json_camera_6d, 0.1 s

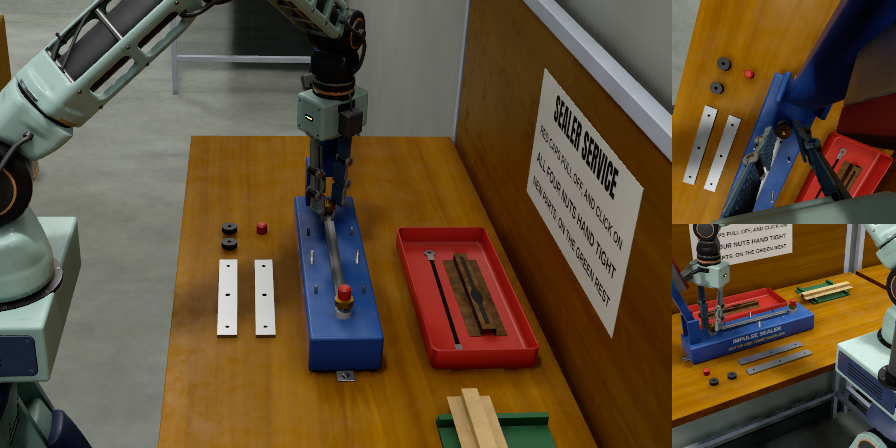R -12 -44 1576, -4 85 52, 74 -33 59, 33. Base. Camera 806, 4 -88 -47
{"arm": {"position": [-0.012, -0.044, 1.576], "rotation": [-0.676, -0.412, 0.611, 0.736, -0.327, 0.593], "gripper": 0.033}, "base": [0.000, 0.000, 0.000]}

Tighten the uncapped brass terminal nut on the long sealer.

{"arm": {"position": [-0.012, -0.044, 1.576], "rotation": [-0.943, -0.209, 0.261, 0.332, -0.489, 0.807], "gripper": 0.033}, "base": [0.000, 0.000, 0.000]}
